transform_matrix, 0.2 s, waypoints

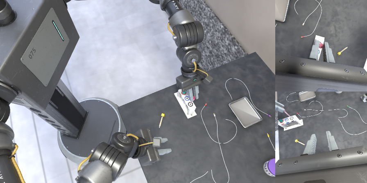R 581 -178 188, 64 35 -69, 52 -85 5, 30. L 655 58 147, 29 -34 -90, -75 -66 0, 13. Camera 569 -351 969, -16 42 -90, 97 25 -6
right matrix: 0.569 0.516 0.640 0.581 0.387 -0.855 0.345 -0.178 0.726 0.052 -0.686 0.188; gripper: 0.030
left matrix: 0.588 -0.754 0.292 0.655 -0.675 -0.657 -0.336 0.058 0.445 0.001 -0.895 0.147; gripper: 0.013

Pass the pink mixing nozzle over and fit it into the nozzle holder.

right matrix: 0.658 0.546 0.520 0.579 0.451 -0.838 0.309 -0.178 0.604 0.031 -0.797 0.186
left matrix: 0.589 -0.753 0.293 0.655 -0.674 -0.658 -0.337 0.058 0.446 0.001 -0.895 0.127; gripper: 0.000
